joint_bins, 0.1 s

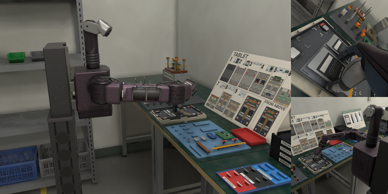R joints 87 15 -95 76 113 -55 -43, 502 91 23, -1 -1 -100, -9 100 -1, 57, tips 13 4 105, 20 73 106, 5 73 105, -8 36 47, -18 35 42. Torso joints 530. Base. Camera -13 -1329 565, 22 93 -28, 97 -23 -2

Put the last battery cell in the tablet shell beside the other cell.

132 124 125 126 126 124 132 185 128 128 128 128 128 128 128 129 128 128 128 128 128 128 128 128 128 128 128
